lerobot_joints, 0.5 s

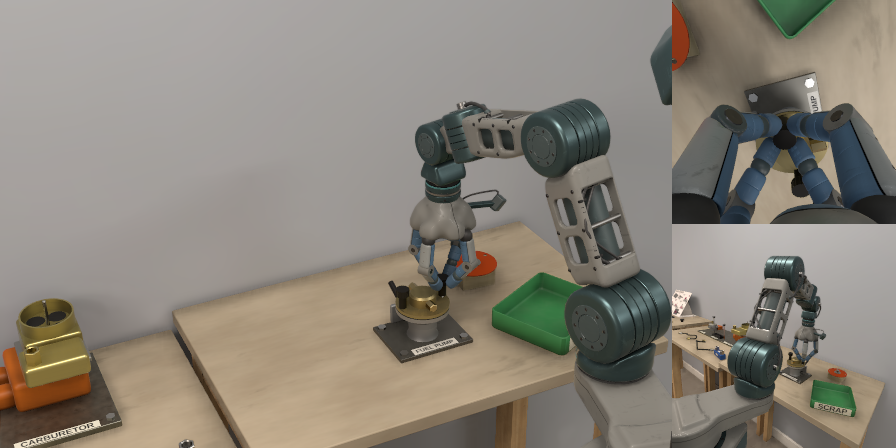R joints 37 -25 20 97 0 63 -109, 590 -181 114, -1 0 -100, -13 99 0, 16, tips 0 -17 157, 18 0 156, 0 18 157, -18 0 157. Torso joints 590. Base. Camera -461 1125 1142, 62 -62 -48, -72 -69 -4
{"j1.pos": 36.6, "j2.pos": -24.8, "j3.pos": 19.7, "j4.pos": 97.0, "j5.pos": 0.0, "j6.pos": 63.0, "j7.pos": -109.3, "grip.pos": 10, "thumb_x.pos": 0.0, "thumb_y.pos": -16.6, "thumb_z.pos": 156.8, "index_x.pos": 17.5, "index_y.pos": 0.0, "index_z.pos": 156.3, "middle_x.pos": 0.0, "middle_y.pos": 18.4, "middle_z.pos": 157.2, "ring_x.pos": -17.7, "ring_y.pos": 0.0, "ring_z.pos": 156.7, "t1.pos": 589.9, "forward.pos": 0.0, "left.pos": 0.0, "turn_left.pos": 0.0}

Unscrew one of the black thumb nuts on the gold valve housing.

{"j1.pos": 40.5, "j2.pos": -30.2, "j3.pos": 20.2, "j4.pos": 95.3, "j5.pos": -0.1, "j6.pos": 63.9, "j7.pos": -144.2, "grip.pos": 1, "thumb_x.pos": 0.0, "thumb_y.pos": 14.0, "thumb_z.pos": 135.7, "index_x.pos": -24.0, "index_y.pos": 0.0, "index_z.pos": 122.2, "middle_x.pos": 0.0, "middle_y.pos": -26.3, "middle_z.pos": 120.7, "ring_x.pos": 24.3, "ring_y.pos": 0.0, "ring_z.pos": 122.7, "t1.pos": 590.3, "forward.pos": 0.0, "left.pos": 0.0, "turn_left.pos": 0.0}
